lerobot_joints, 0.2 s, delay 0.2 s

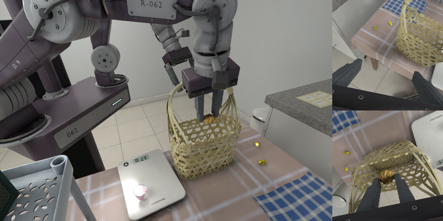R joints -18 50 48 17 79 -113, 522 43 231, -4 29 -96, -79 -59 -14, 32. L joints 34 5 136 62 33 -113, 401 267 218, 53 -22 -82, -43 -90 -4, 110. Torso joints 612. Camera 596 -344 474, -39 77 -51, 90 42 -7
{"right_j1.pos": -18.1, "right_j2.pos": 50.5, "right_j3.pos": 47.8, "right_j4.pos": 17.0, "right_j5.pos": 79.1, "right_j6.pos": -112.6, "right_grip.pos": 29, "left_j1.pos": 33.9, "left_j2.pos": 5.4, "left_j3.pos": 136.5, "left_j4.pos": 62.1, "left_j5.pos": 32.6, "left_j6.pos": -112.8, "left_grip.pos": 100, "t1.pos": 611.7}

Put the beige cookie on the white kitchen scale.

{"right_j1.pos": -10.6, "right_j2.pos": 36.8, "right_j3.pos": 77.0, "right_j4.pos": 16.1, "right_j5.pos": 66.1, "right_j6.pos": -118.1, "right_grip.pos": 26, "left_j1.pos": 33.9, "left_j2.pos": 5.5, "left_j3.pos": 136.4, "left_j4.pos": 62.2, "left_j5.pos": 32.6, "left_j6.pos": -112.8, "left_grip.pos": 100, "t1.pos": 611.7}
